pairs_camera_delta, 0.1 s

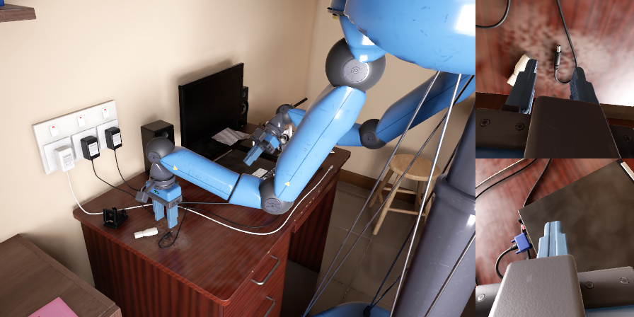R 38 9 1258, -63 77 -11, -61 -39 69, 0. L -209 176 1018, -3 88 48, 79 32 -52, 45. Base. Camera 708, 3 -88 -48

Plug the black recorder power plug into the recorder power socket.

R: position x=+0 y=+0 z=+0 | L: position x=+0 y=+2 z=+1 rotation rx=+0.0 ry=-0.4 rz=-0.2 grip=-23 | base forward=+0 left=+0 turn_left=+0.0
